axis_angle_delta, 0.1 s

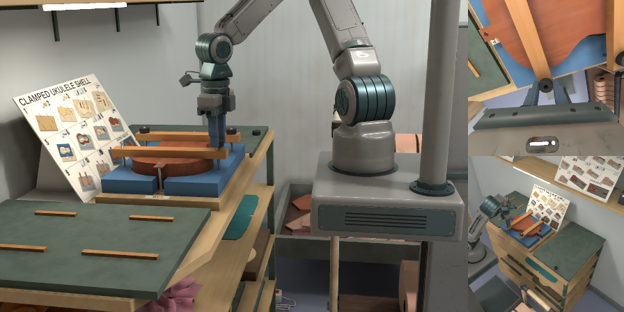R 410 23 1017, 1 -1 -100, -23 -97 1, 27. Base. Camera 104 1244 1346, 21 -94 -28, -98 -20 -4

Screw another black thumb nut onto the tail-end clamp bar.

position: 0.0 0.0 -0.7; rotation: 0.43 0.89 -0.13 0.2; gripper: 0.0
base: 0.0 0.0 0.0
